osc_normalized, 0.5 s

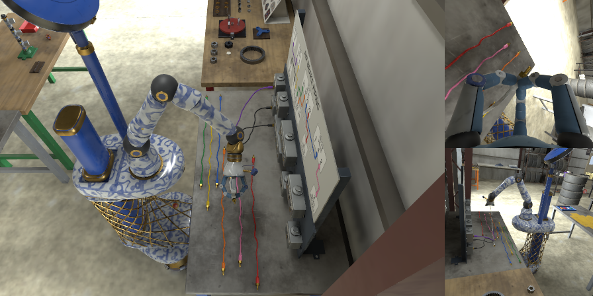R 470 -204 226, -2 -76 -65, -87 -31 39, 6, tips 0 -13 134, 6 3 127, -9 10 134. Base. Camera 475 -745 1305, -4 59 -81, 100 3 -3

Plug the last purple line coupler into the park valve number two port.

[0.200, 0.073, 0.187, -0.006, -0.002, 0.159, 1.00, 0.000, 0.007, -0.004, 0.009, 0.002, 0.013, 0.000, 0.000, 0.000, 0.000, 0.000, 0.000]
